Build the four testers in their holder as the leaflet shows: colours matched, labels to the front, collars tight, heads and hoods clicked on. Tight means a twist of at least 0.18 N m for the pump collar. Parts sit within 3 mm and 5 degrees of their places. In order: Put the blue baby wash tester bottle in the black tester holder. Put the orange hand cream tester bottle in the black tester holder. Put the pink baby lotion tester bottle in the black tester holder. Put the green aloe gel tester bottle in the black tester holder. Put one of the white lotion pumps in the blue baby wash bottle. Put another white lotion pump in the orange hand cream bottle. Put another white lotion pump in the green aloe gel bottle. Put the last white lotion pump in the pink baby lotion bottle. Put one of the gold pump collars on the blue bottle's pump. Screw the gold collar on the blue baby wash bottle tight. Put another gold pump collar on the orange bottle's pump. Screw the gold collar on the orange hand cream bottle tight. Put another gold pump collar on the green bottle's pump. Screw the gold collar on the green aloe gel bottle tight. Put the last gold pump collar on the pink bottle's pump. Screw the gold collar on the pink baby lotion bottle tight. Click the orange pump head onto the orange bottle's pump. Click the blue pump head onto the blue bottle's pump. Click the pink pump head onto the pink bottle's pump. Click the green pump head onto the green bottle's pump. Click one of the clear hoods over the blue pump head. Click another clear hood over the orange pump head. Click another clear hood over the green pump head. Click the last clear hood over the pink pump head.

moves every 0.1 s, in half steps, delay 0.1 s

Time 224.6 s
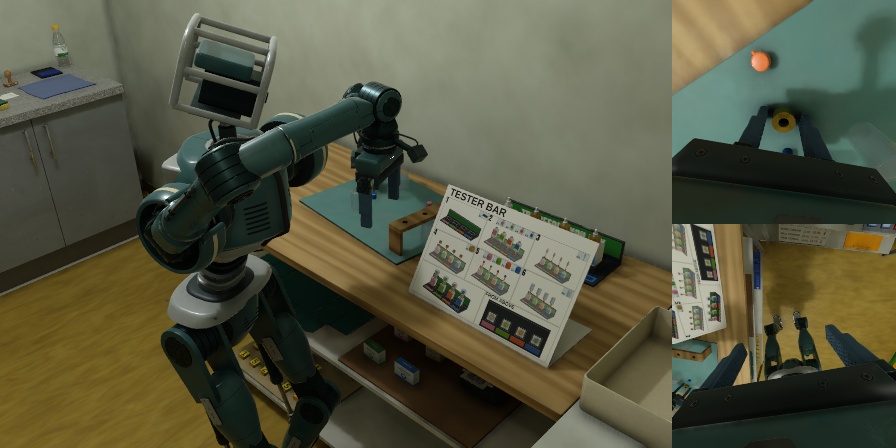C531 R516661536500600500454500411110e454620495 L513767766498600501600502492044e509668705

L500500500500500500462
hold
hold
hold
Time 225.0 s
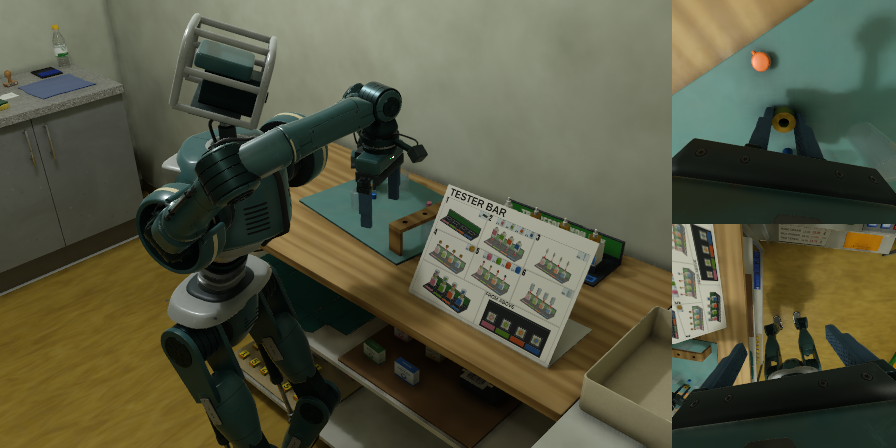C531 R516661536500600500454500411110e454620495 L513767766498600501600502492029e509668705

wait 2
L500480500
L500460500500496500500
L500448500500482500500
L500446500498464500500
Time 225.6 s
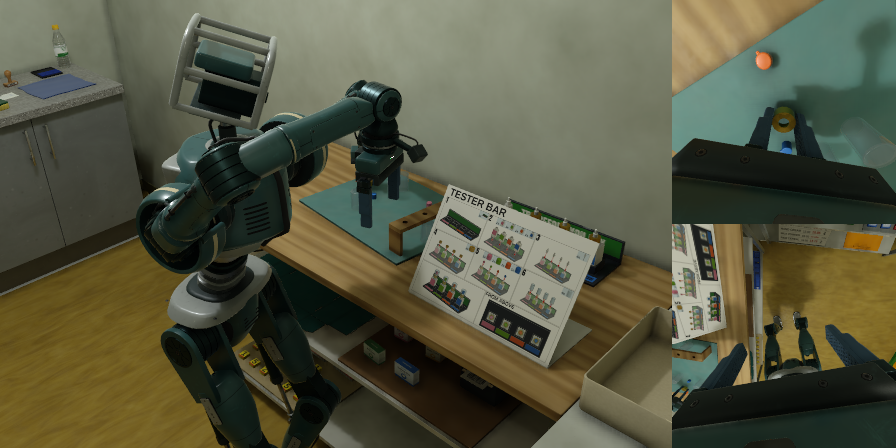C531 R516661536500600500454500411110e454620495 L513761766498600501600502495029e511666703

L502440500498444500500
L504434502500430500500
L506432502500426500500e513468483
L508434503500426500500e509468485
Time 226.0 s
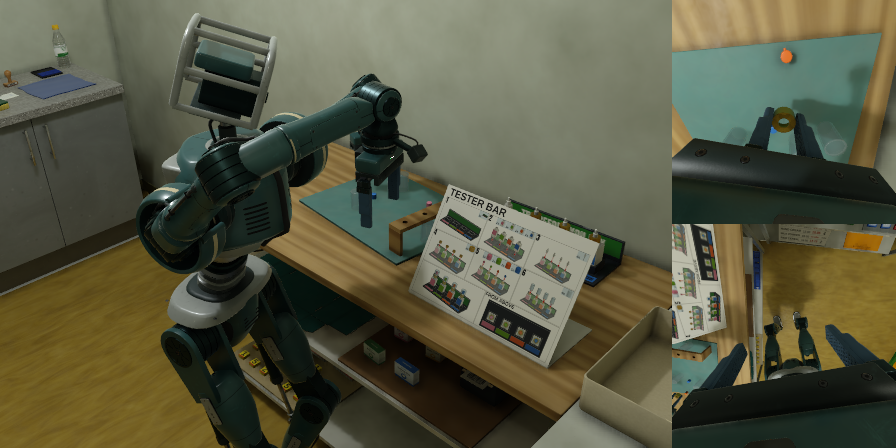C531 R516661536500600500454500411110e454620495 L514748767499600501592501539029e515660699

L510440503500430500500
L514446505500440500500
L518456505500456500500
L518468505500470500500
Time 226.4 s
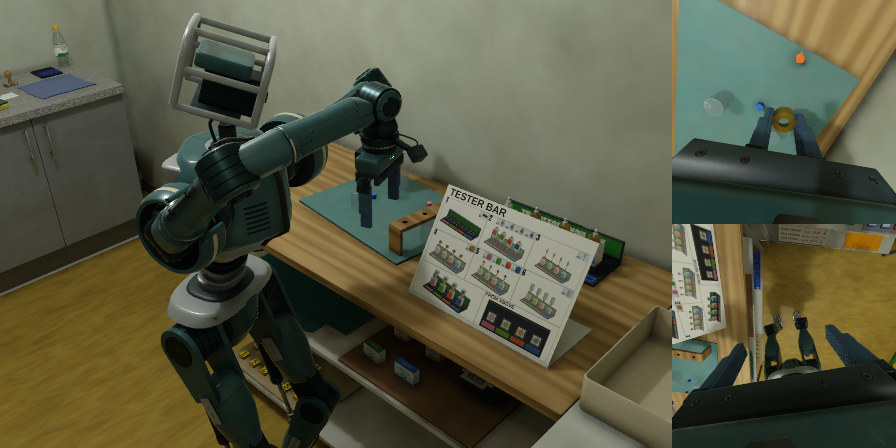C531 R516661536500600500454500411110e454620495 L517735767499600501563500577028e518655696

L510482503500484500500
L504494500
hold
hold
B501500499
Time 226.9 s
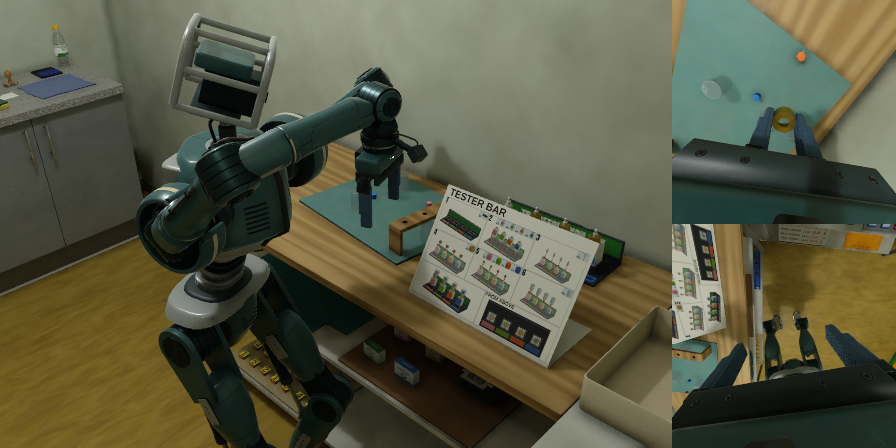C531 R516661536500600500454500411110e454620495 L519731768499600501555500584028e518654695

B509498493
B524494482
B538489470
B547487463
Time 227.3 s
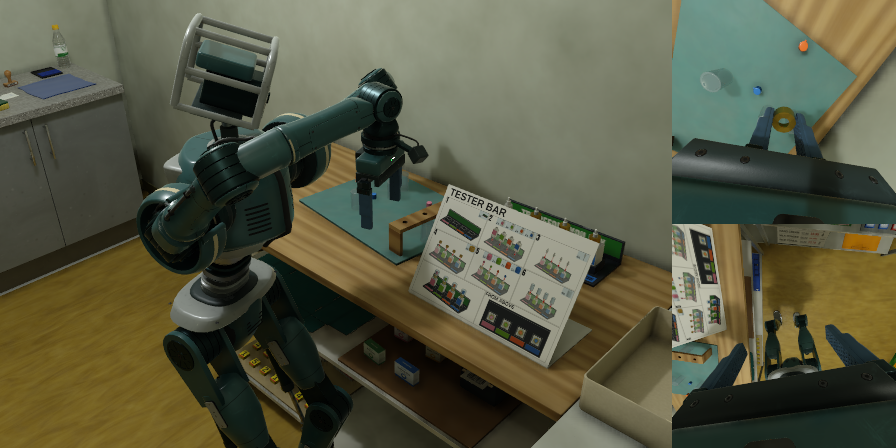C531 R517661532501600500452500412110e455620491 L526732763499600500557500582028e524654690

B548487462
B543488466
B531491475
B515496488
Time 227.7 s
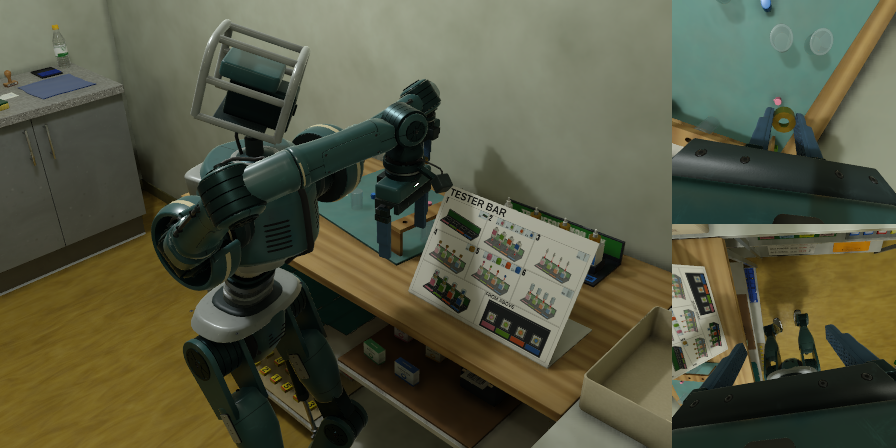C531 R526662506500600500442500418110e458620474 L560731736499600501566500575028e549654664

B509499492
B518499484
B534497471
B547495462
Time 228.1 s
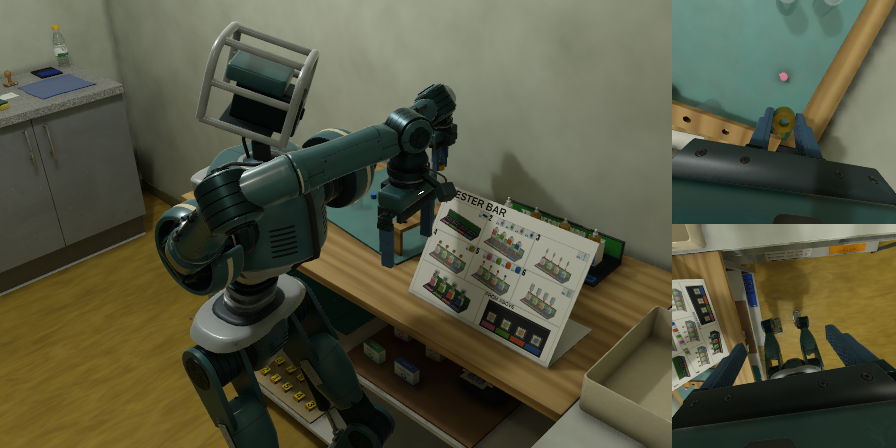C531 R527661500501600499439500421110e459620469 L570732727500600500569500572028e558654655

B551494459
B546494463
B535496472
B519498485
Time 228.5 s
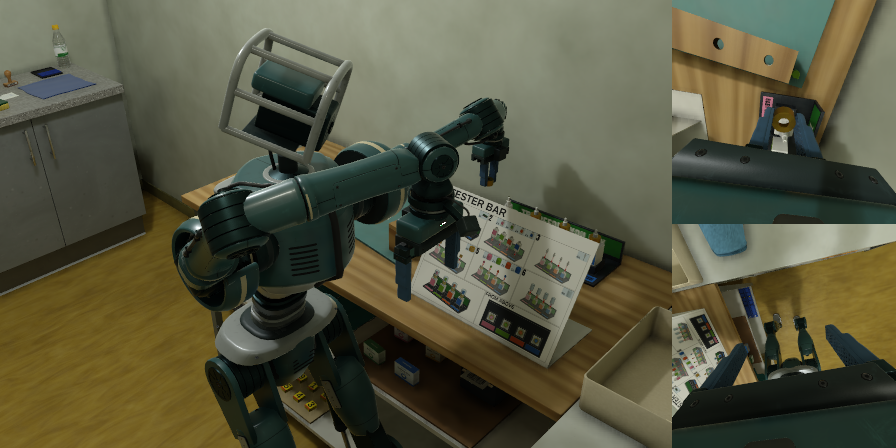C531 R534662475500600500430500428110e462620454 L603731696499600501577500564028e581654627

hold
hold
hold
hold
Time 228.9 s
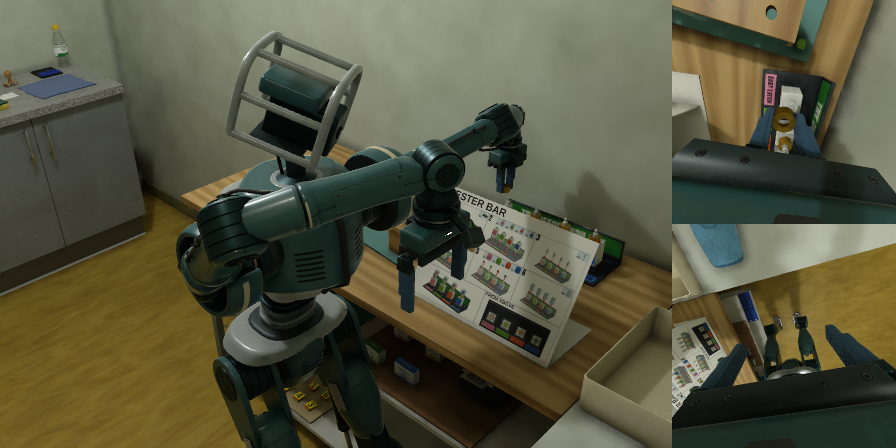C531 R534661470500600500428500430110e462620450 L609732689499600501579500562028e586654621

hold
hold
hold
hold
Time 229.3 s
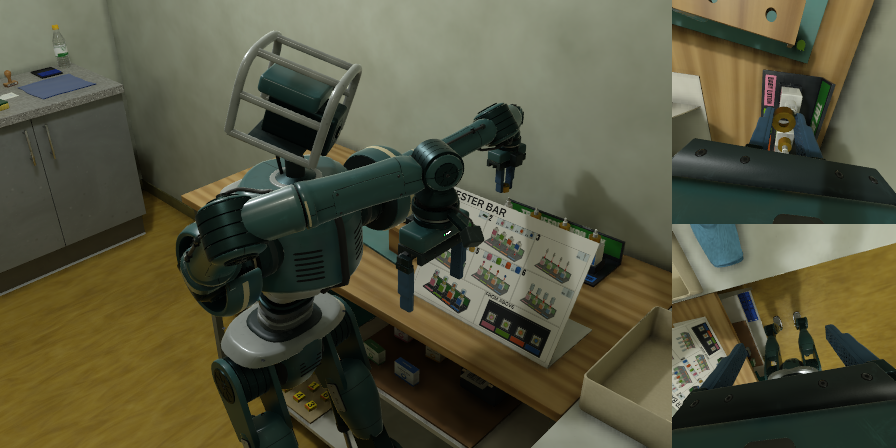C531 R534661470500600500428500430110e462620451 L609731689499600501579500562028e586654621

L500500500500498500500
L502502500500486500500
L506504501500470500500
L509506502500452500500e496500507
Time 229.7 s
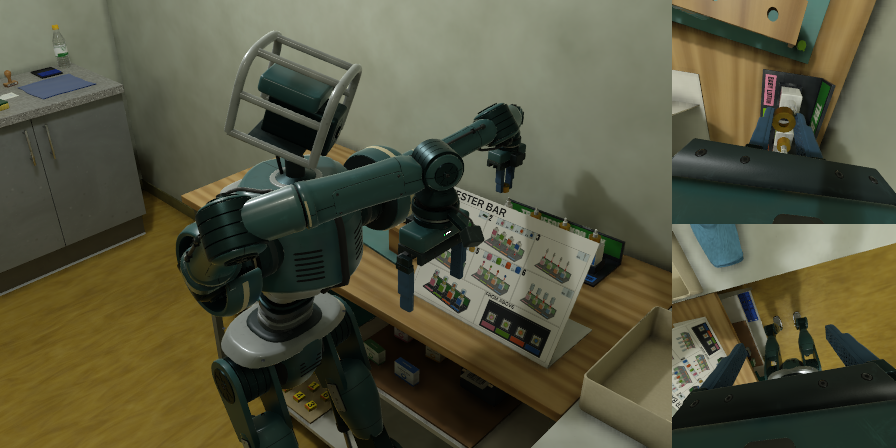C531 R534661470500600500428500430110e462620451 L609732689499600501576500565028e586654621

L509506502500438500500e496500507
L509506502500430500500
L511506502500426500500e499508504
L510506500500428500500e496502507
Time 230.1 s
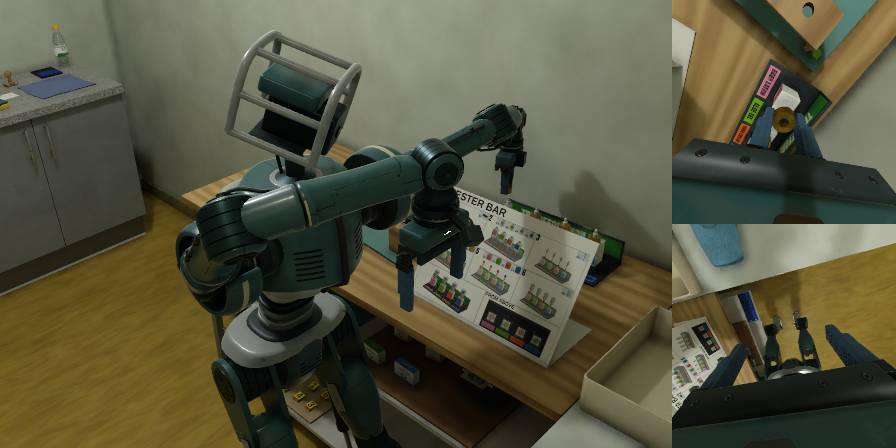C531 R534661470500600500428500430110e462620450 L611733690499600501541500591028e586655622

L508506500500434500500
L509504502500446500500
L508506500500460500500
L504520501500478500500
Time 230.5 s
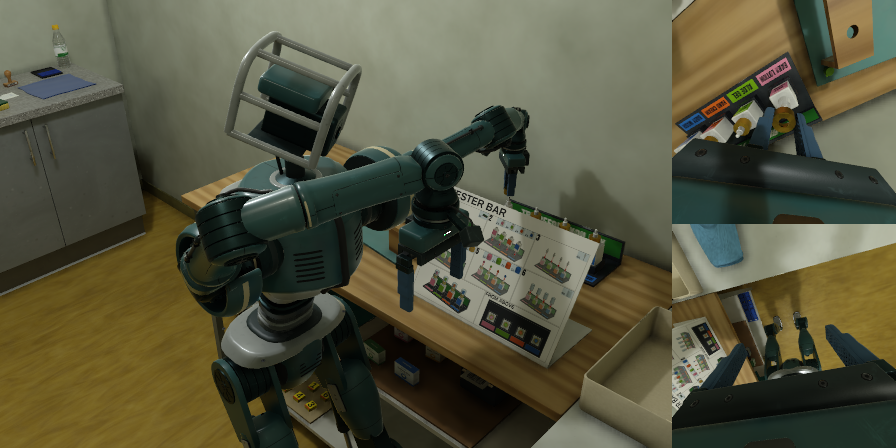C531 R534661470500600500428500430110e462620451 L613734690499600501493499600028e585657623

L500534500
L500538500e491506514
L500534500e490504517
L500520500
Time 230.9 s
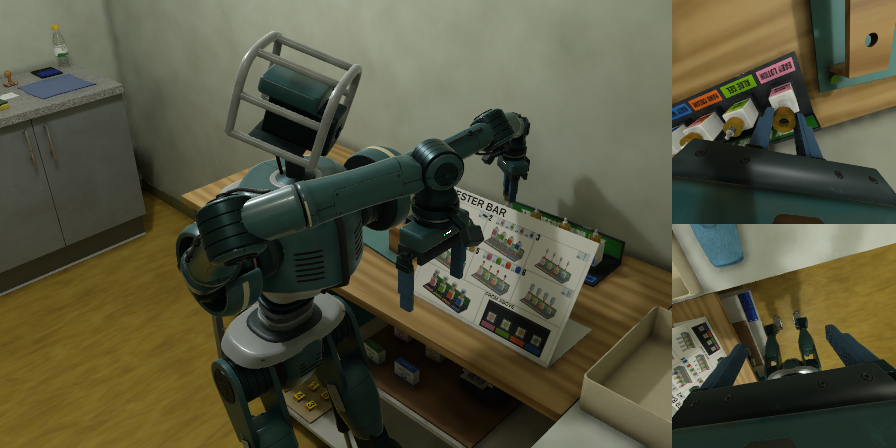C531 R534661470500600500428500430110e462620451 L614740690499600501484499599028e585659625

hold
hold
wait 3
L500502500
hold
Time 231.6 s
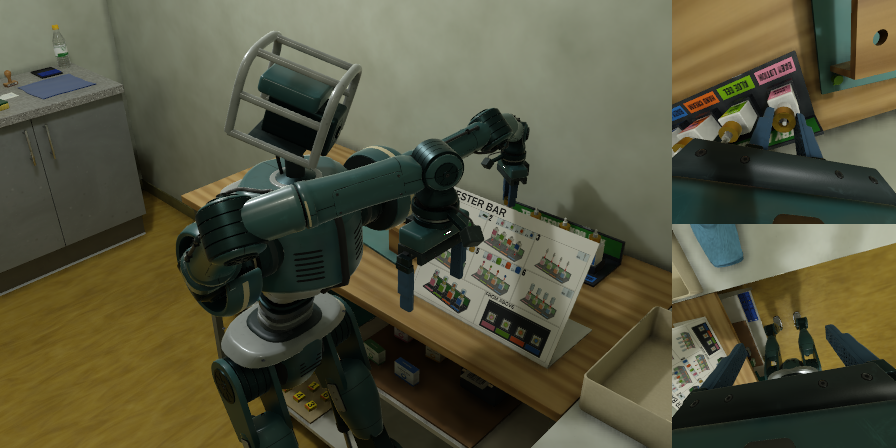C531 R534661470500600500428500430110e462620451 L614743690499600501484499599028e584660626

L500504500
L500504500
L500504500
L500506500
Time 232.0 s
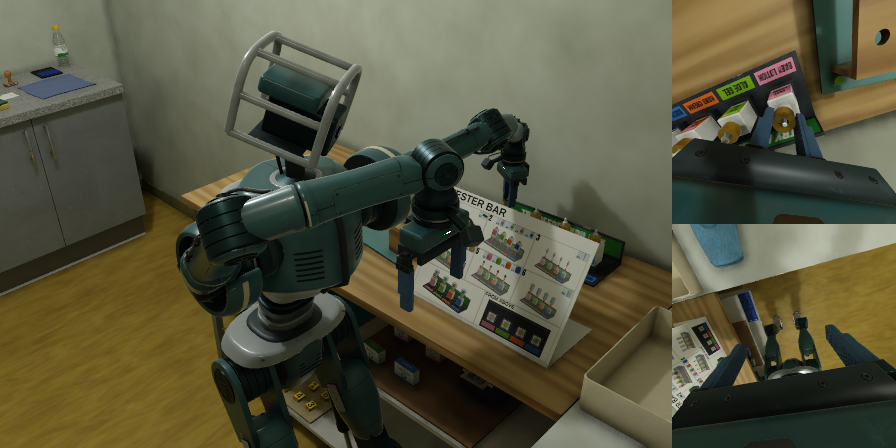C531 R534661470500600500428500430110e462620451 L614743690499600501484499599028e584660627

L500508500
hold
hold
L498502500
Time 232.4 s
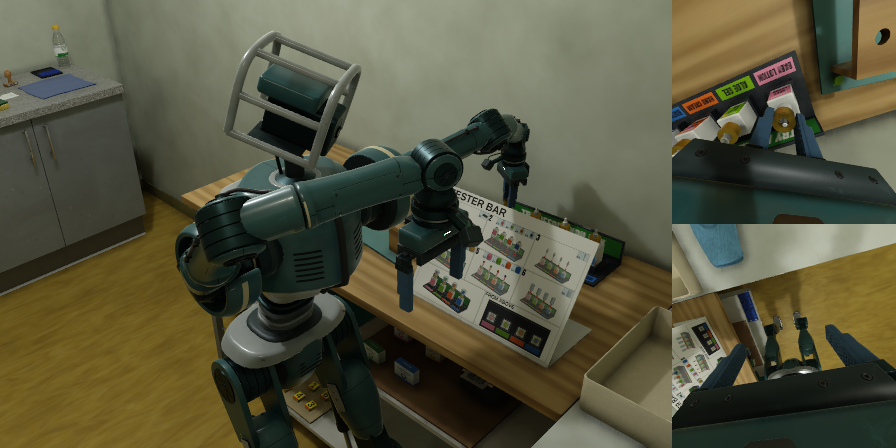C531 R534661470500600500428500430110e462620451 L614744690499600501484498599028e584660627

L498498500
L498496500
L500498500
L500502500
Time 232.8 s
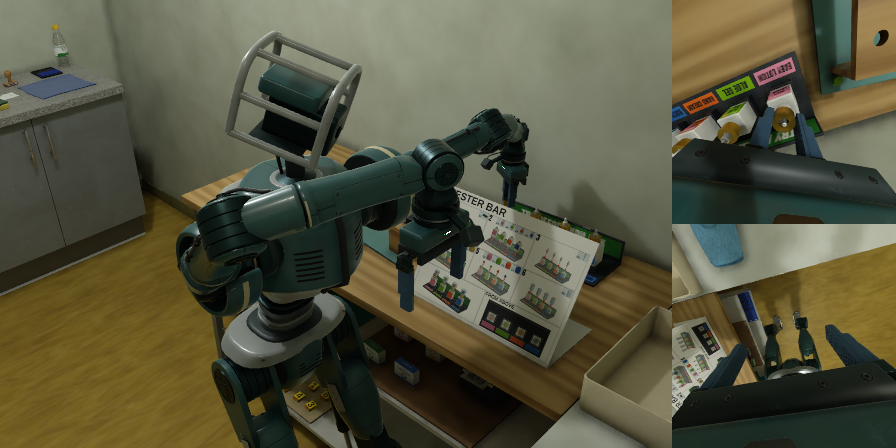C531 R534661470500600500428500430110e462620451 L614743690499600501484499599028e584660626

L500504500
L500506500
L500508500
hold
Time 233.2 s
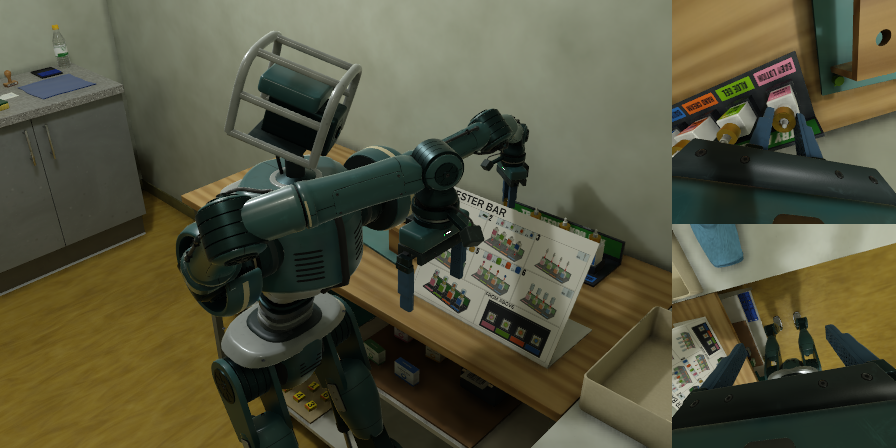C531 R534661470500600500428500430110e462620451 L614744690499600501484499599028e584660627

hold
hold
L500504500
L500508500500504500500
L500506500500532500500
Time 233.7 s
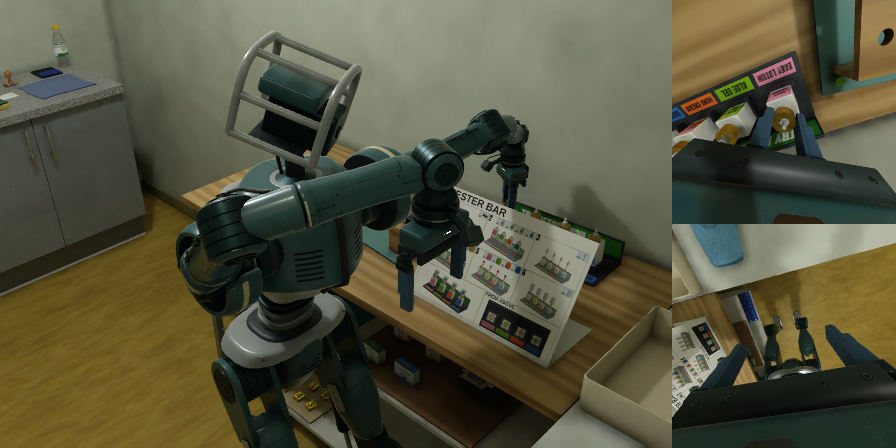C531 R534661470500600500428500430110e462620451 L614745690499600501484499599028e584661627

L500502500500564500500
L498502500500590500500
L498502500500606500500
L500502500500610500500
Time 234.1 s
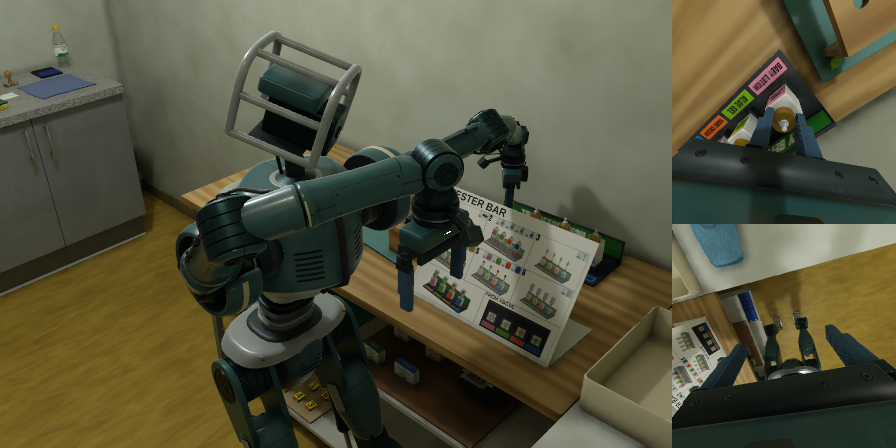C531 R534661470500600500428500430110e462620451 L614746690499600501517499599028e583660628

L500502500500610500500
L500502500500610500500
L500502500500612500500
L500502502500612500500
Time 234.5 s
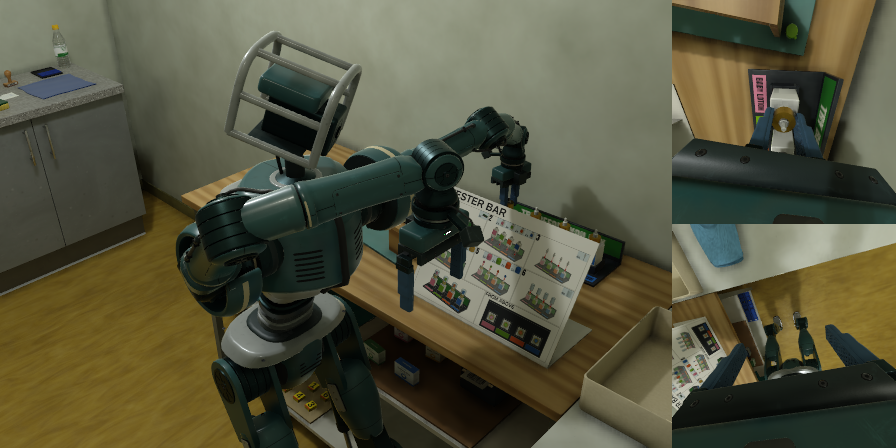C531 R534661470500600500428500430110e462620451 L614746690499600501589500546028e582659629

L500502502500612500500
L500502500500612500500
L500502500500612500500
L500502500500612500500
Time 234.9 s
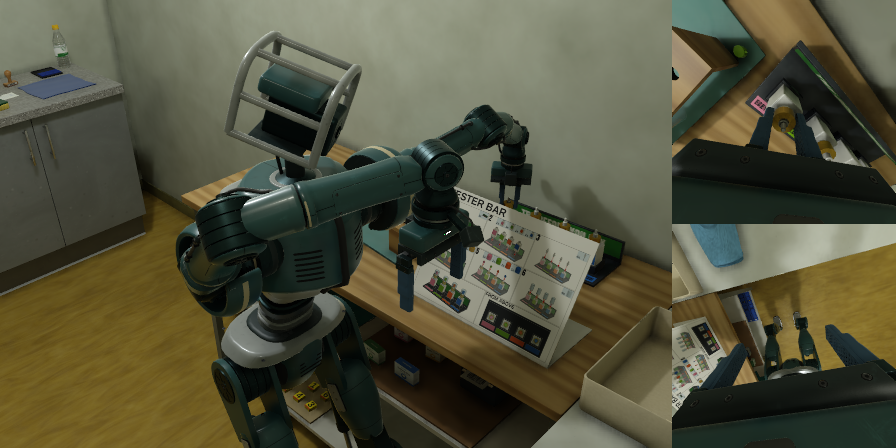C531 R534661470500600500428500430110e462620451 L614746690499600501593501464028e581659630

L500502500502610500500e502498500
L500502500502612500500
L500502500500612502500
L500502500500612502500e502504500
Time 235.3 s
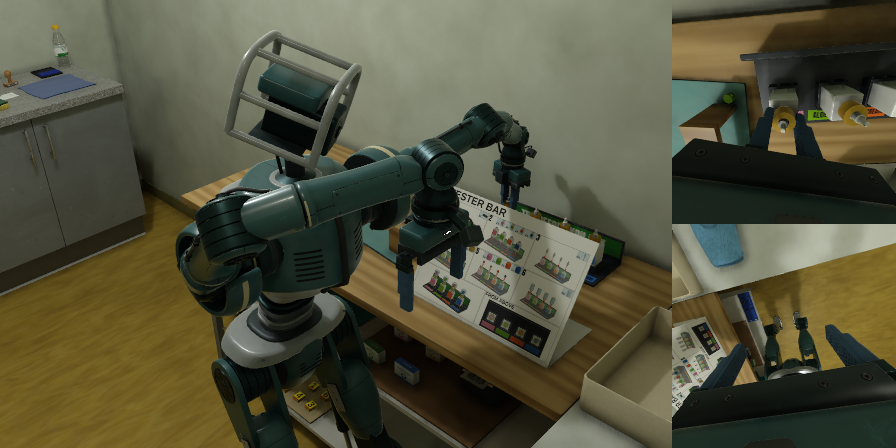C531 R534661470500600500428500430110e462620451 L614746690500600502535502406028e581658630

L498502500500612500500
L498502500500612500500
L500502500502612500500e503500497
L498502500502612500500
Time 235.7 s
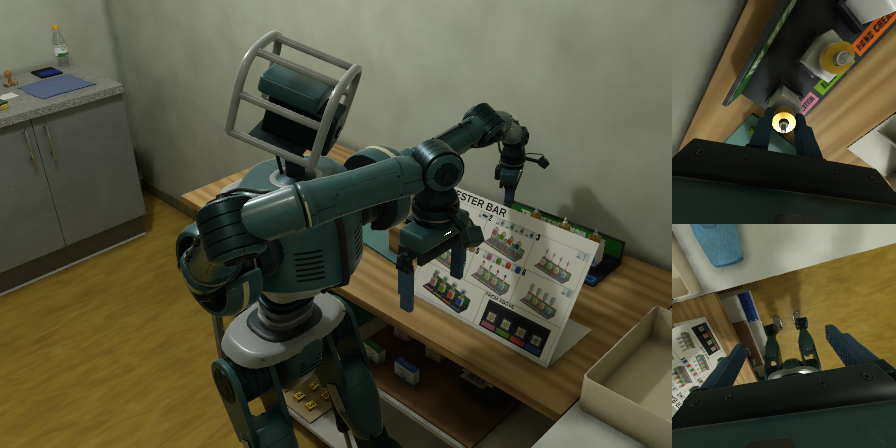C531 R534661470500600500428500430110e462620450 L614746690500600501453501412028e580658631

L498502500502608501500
L500502500500598502500e500502500
L499502502500580502512
L499502502500548500500
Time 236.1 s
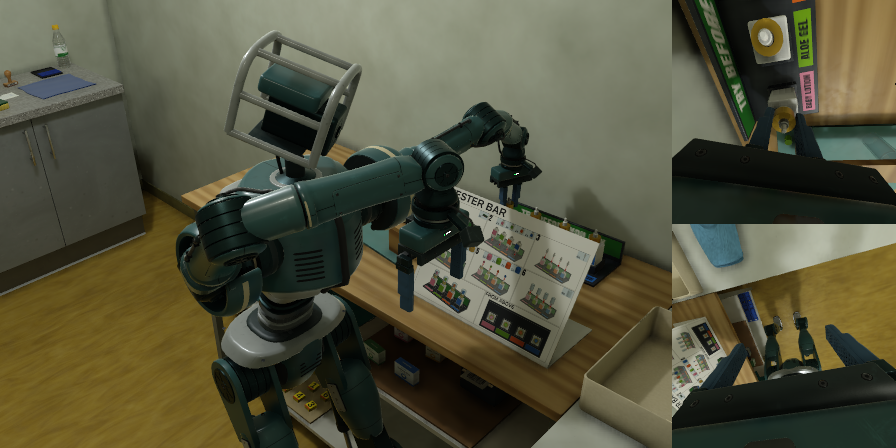C531 R534661470500600500428500430110e462620450 L614746690500600501404500471028e581658630

hold
hold
L502498500500494500500
L502498500500468500500
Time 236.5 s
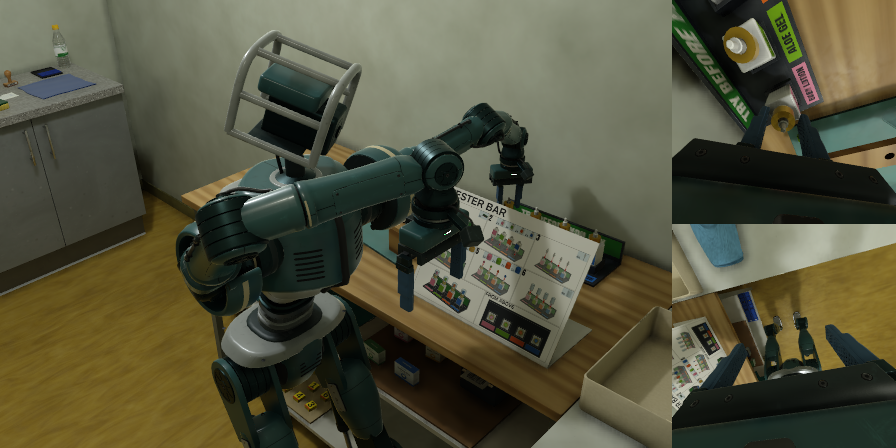C531 R534661470500600500428500430110e462620450 L614746690500600501400500492040e581658630

L500500500500438500500
L500500498500416500500
L500500498500402500500
L500500500500396500500
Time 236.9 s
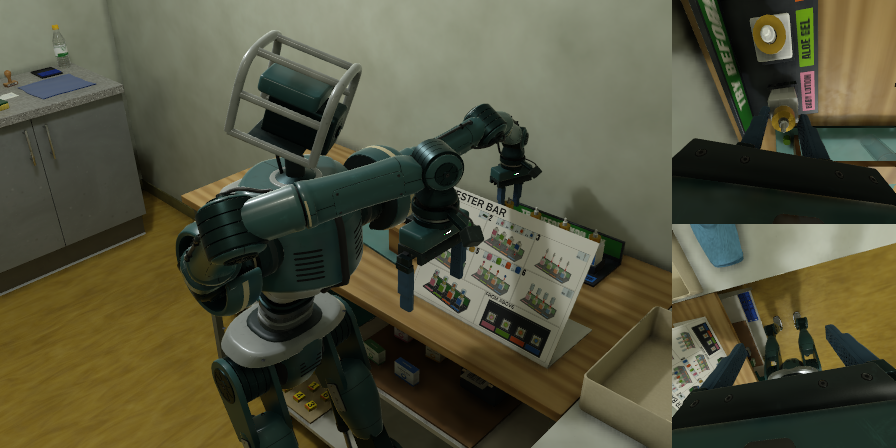C531 R534661470500600500428500430110e462620450 L614746690500600501408500461040e581658630

L502500500500394500500
L502498501500392500500
L500498502500394500500
L500500500500394500500
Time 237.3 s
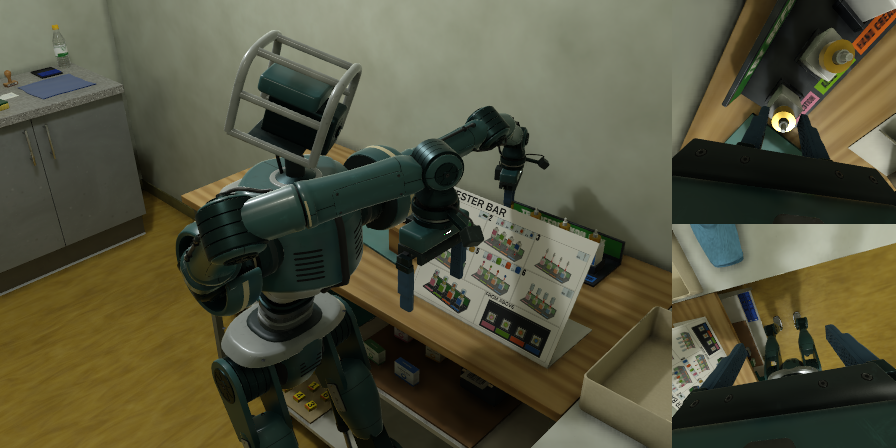C531 R534661470500600500428500430110e462620450 L614746690499600502472502404040e583659628

L500500500500394500500
L500500500500394500500
L500500500500392500500
L500500500500394498500
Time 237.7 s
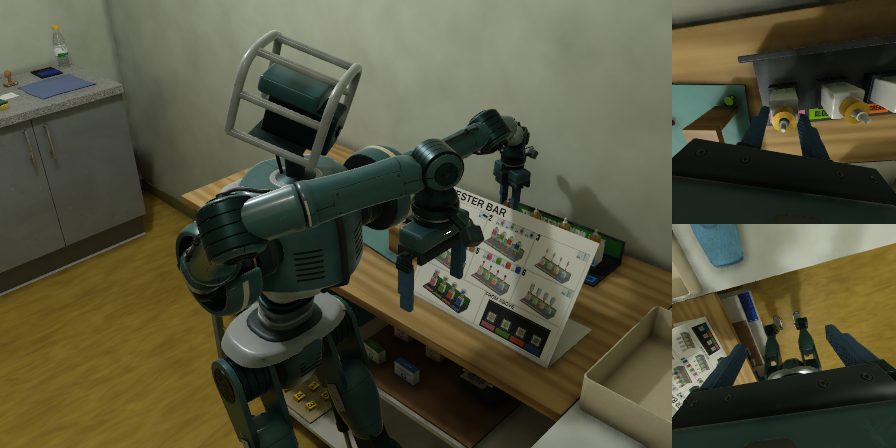C531 R534661470500600500428500430110e462620450 L614746690499600502541502409040e584661627

L500500500500394498500e499500504
L500500500498394500500
L500500500498394500500
L498500500500394500500
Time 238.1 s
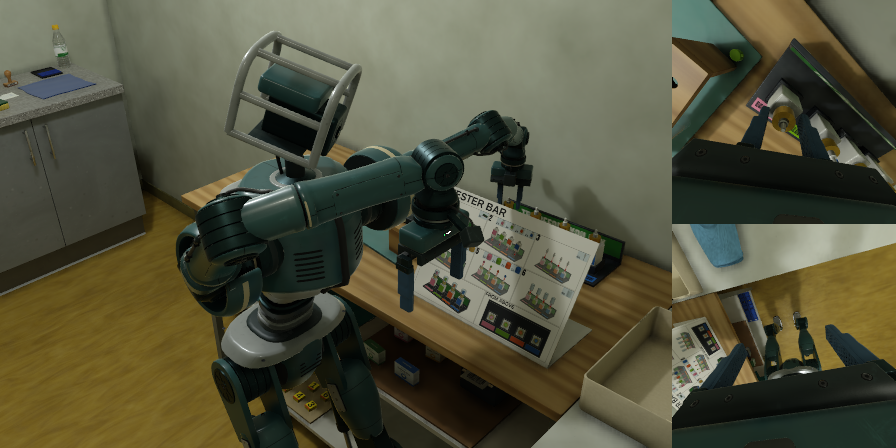C531 R534661470500600500428500430110e462620451 L614746690499600501597501476040e584662627

L500500500500394500500e498496499
L500500500500394500500
L500502500500396500500
L500502500500394500500e499498502
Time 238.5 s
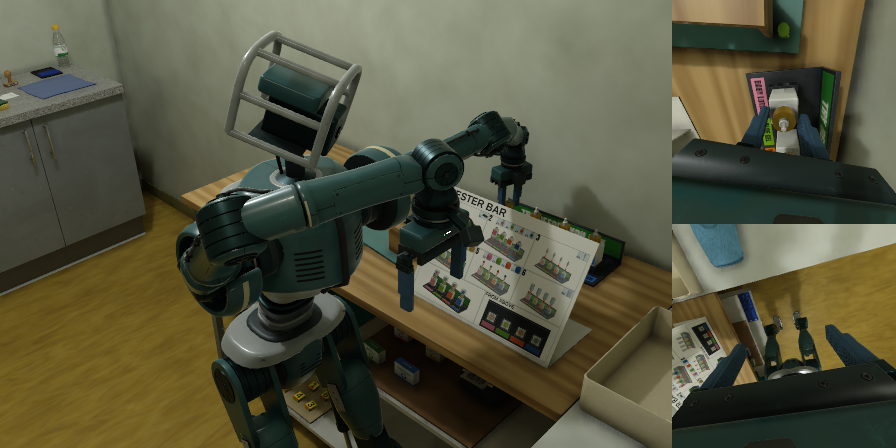C531 R534661470500600500428500430110e462620451 L614746690499600501585500553040e584662627

L500500500500396500500
L500500500500406500500
L500500500500424500500e498496500
L500500500500456500500
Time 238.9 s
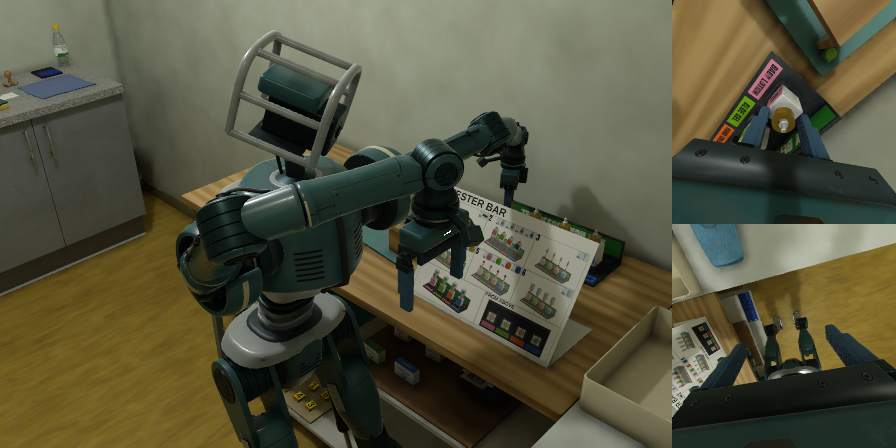C531 R534661470500600500428500430110e462620451 L614746690499600501525500597040e584662627

L500500500500484500500
hold
hold
L500500500500500500460
hold
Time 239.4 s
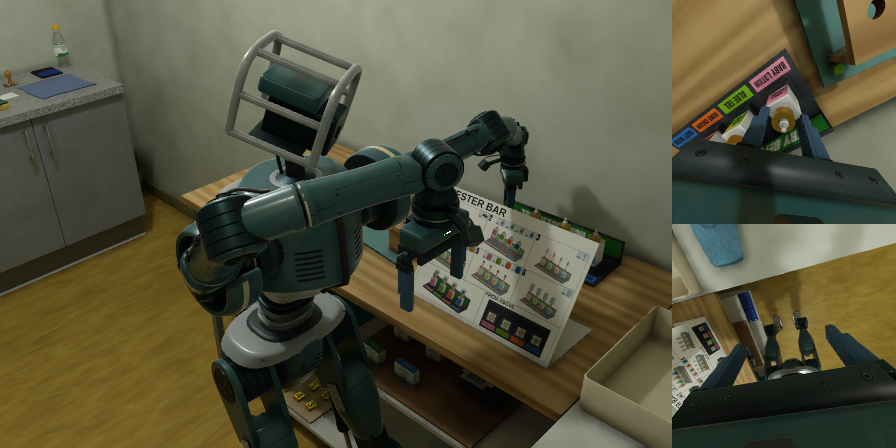C531 R534661470500600500428500430110e462620450 L614746690499600501505499600040e584661627

hold
hold
hold
hold
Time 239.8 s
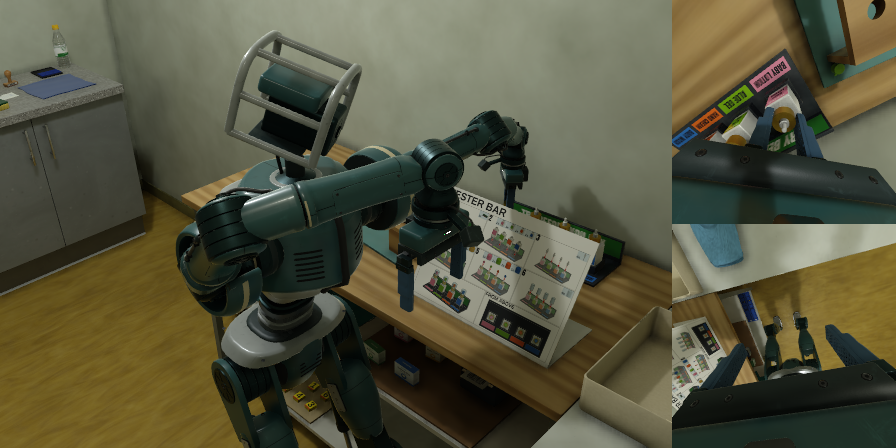C531 R534661470500600500428500430110e462620450 L614746690499600501505499600029e584661627

L500500500500506500500
L500500500500532500500
L500500500500562500500
L500500500500586500500
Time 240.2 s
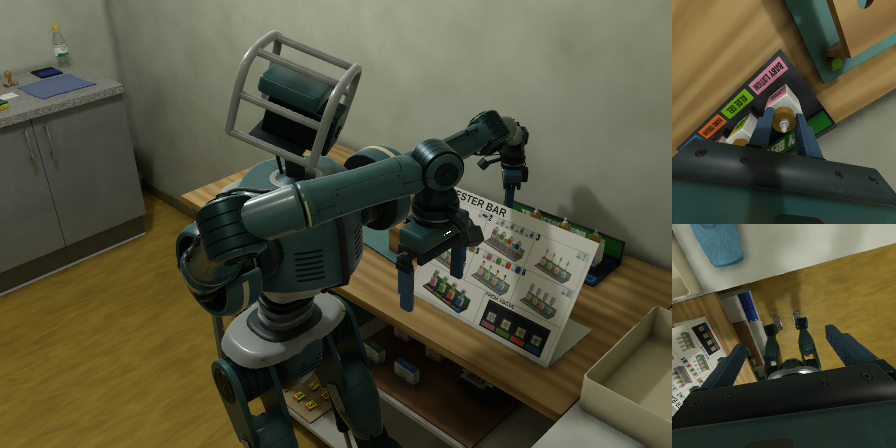C531 R534661470500600500428500430110e462620450 L614746690499600501521499598029e583661627

L500500500500600500500
L500500500500606500500
L500500500500606500500
L500500500500606500500
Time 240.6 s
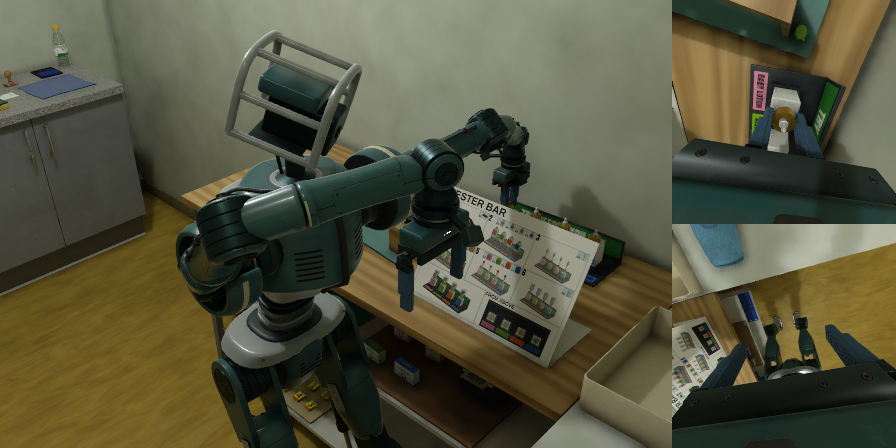C531 R534661470500600500428500430110e462620450 L614746690499600501582500557029e583660628

L500500500500606500500
L500500500500608500500
L500500500500608500500
L500500500500608500500
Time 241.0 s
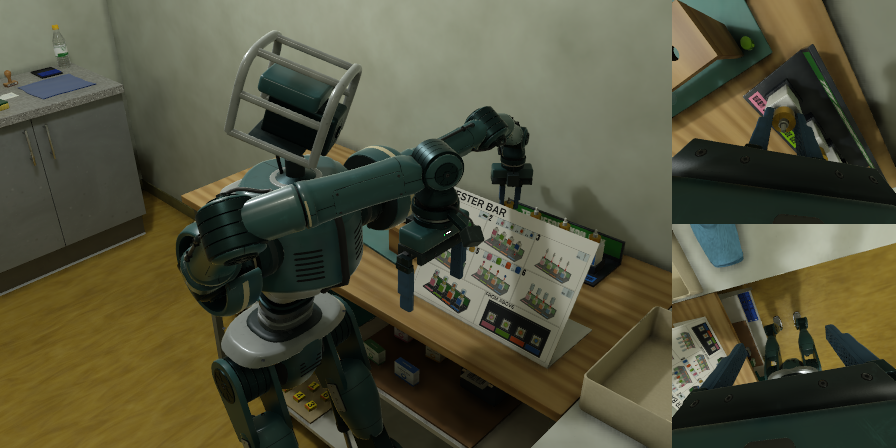C531 R534661470500600500428500430110e462620450 L614746690499600501598501480029e582660629

L498500500500606500500
L498500500500606500500
L498500500502608500500
L500500500502606501500e501498498
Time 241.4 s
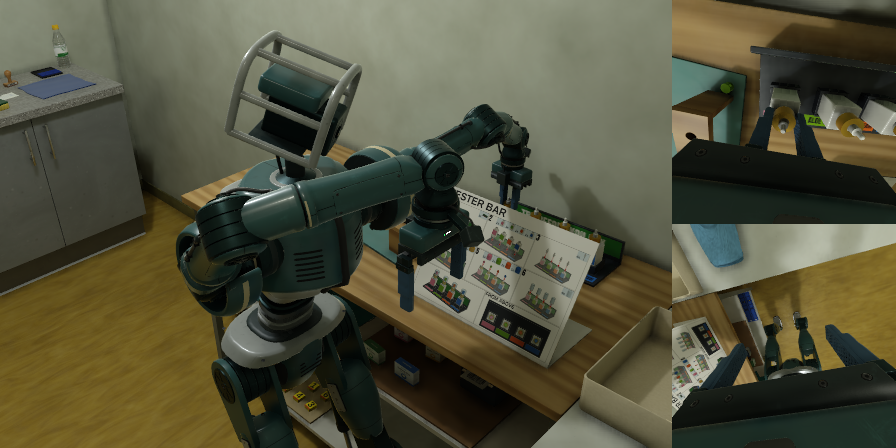C531 R534661470500600500428500430110e462620450 L614747690499600501553501415029e581659630

L500500500500606502500
L498500500500606502500
L498500500500608500500e501498496
L498500500502608500500
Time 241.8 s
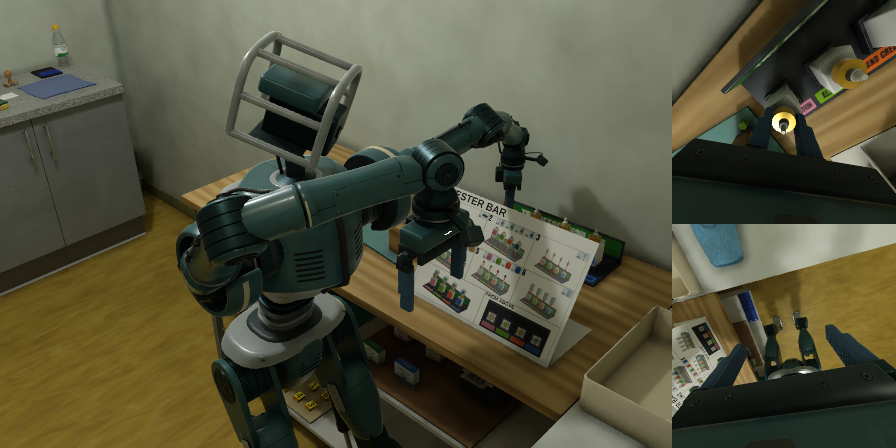C531 R534661470500600500428500430110e462620451 L614747690499600501476501403029e580658631

L500502500502606500500
L500500500500608500500e501502498
L500500502500606500500
L500500502500592502500
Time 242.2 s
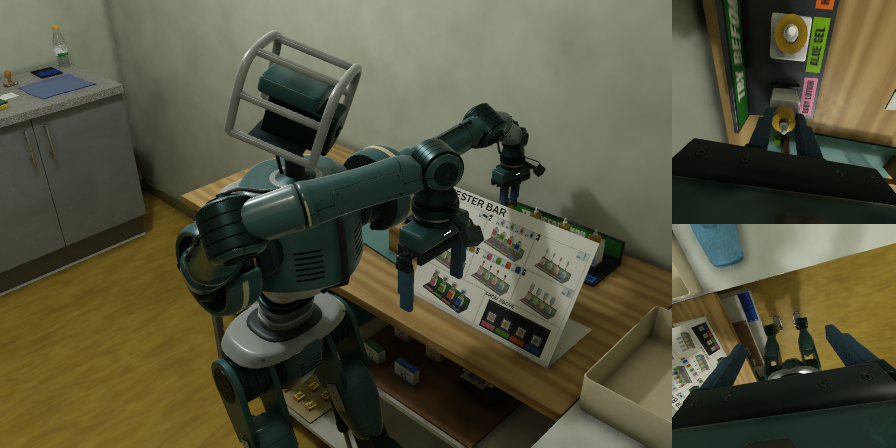C531 R534661470500600500428500430110e462620451 L614747690500600501413500451029e581658630

L500500500502576500512
L498500500502544500500
L500500500500516500500
hold
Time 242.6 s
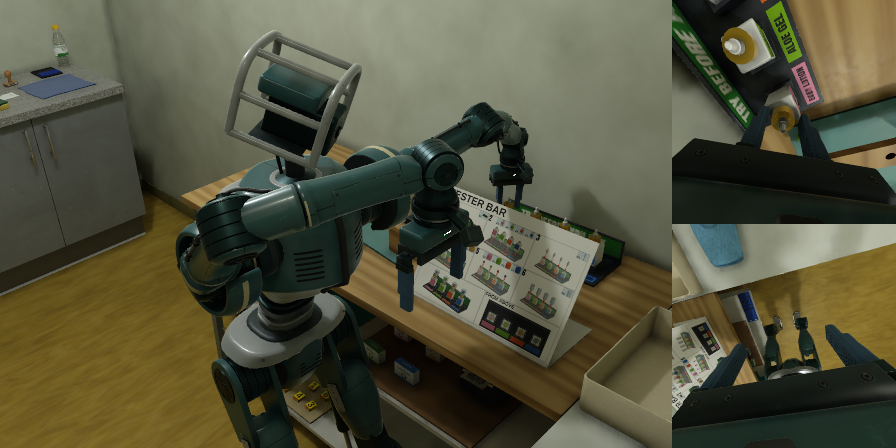C531 R534661470500600500428500430110e462620450 L614747690499600502400500494041e580658631

L500500500500494500500
L500500500500468500500
L500500500500438500500
L500500500500414500500
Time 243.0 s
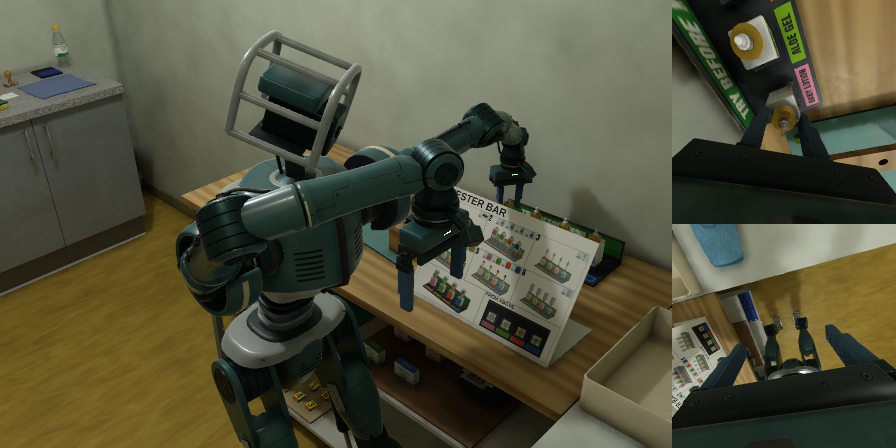C531 R534661470500600500428500430110e462620450 L614747690499600502402500478041e580658631

L500500498500400500500
L500500500500396500500
L502500500500394500500
L500500500500394500500
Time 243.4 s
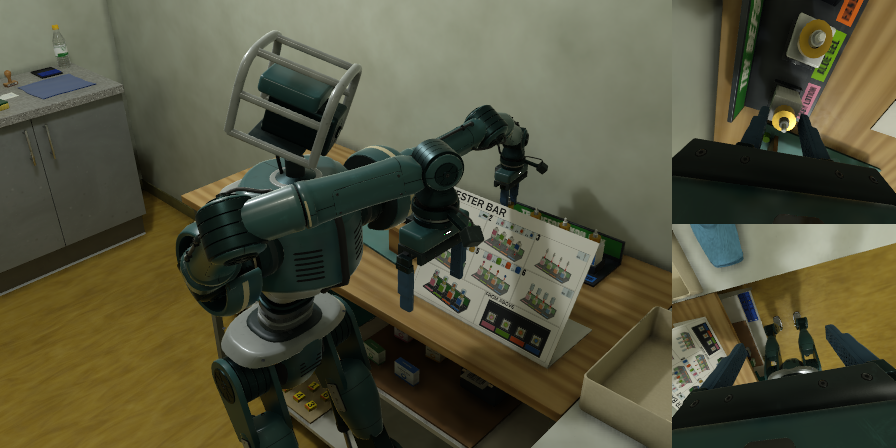C531 R534661470500600500428500430110e462620450 L614747690499600502443501418041e582659629

L500500500500394500500
L500500500500394498500
L500500500500396500500
L500500500498396500500
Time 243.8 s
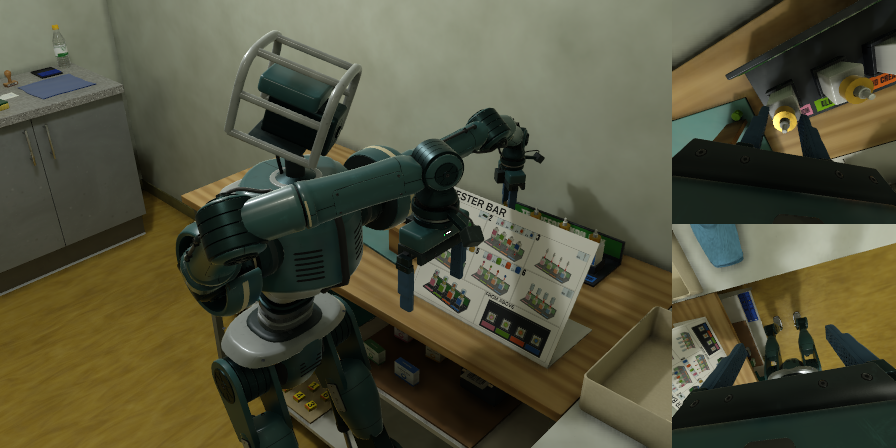C531 R534661470500600500428500430110e462620450 L614747690499600502519502402041e583660628

L502500500500394498500
L500500500500394500500
L500500500500394500500
L500500500500394500500
